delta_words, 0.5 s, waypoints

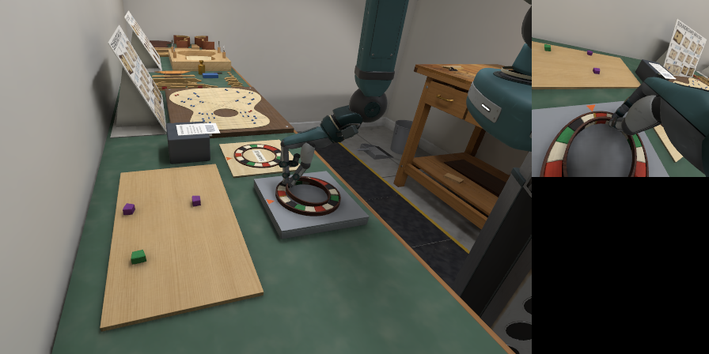R 73 373 622, -21 94 -28, -90 -8 42, 0, tips 16 37 125, 17 50 125, 6 45 63. Base. Camera 429, 3 51 86, 100 -6 0

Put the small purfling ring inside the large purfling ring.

R down 6 away 2 tipnear 1 cw 1 tipright 3t503516494i501494497m500500500 B500500500
